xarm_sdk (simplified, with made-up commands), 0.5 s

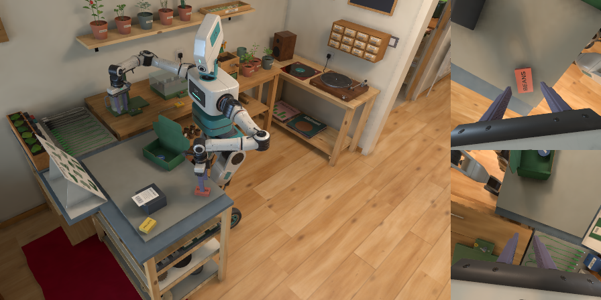R 533 -243 225, 0 0 -100, 93 38 0, 40. L 329 430 79, -7 6 -100, -63 -78 0, 79. Base. Camera 906 1493 1307, -43 -65 -63, -85 52 5
right.set_servo_cartesian([532.9, -242.8, 224.6, 179.9, 0.1, 112.2])
right.set_gripper_position(266)
left.set_servo_cartesian([329.2, 430.0, 79.4, -179.8, 5.0, -38.8])
left.set_gripper_position(525)
base.move(0.0, 0.0, 0.0)

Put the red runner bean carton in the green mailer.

right.set_servo_cartesian([532.9, -242.7, 224.7, 180.0, 0.1, 112.2])
left.set_servo_cartesian([336.2, 426.2, 43.6, -179.7, 5.0, -40.2])
base.move(-0.1, 0.0, 0.0)
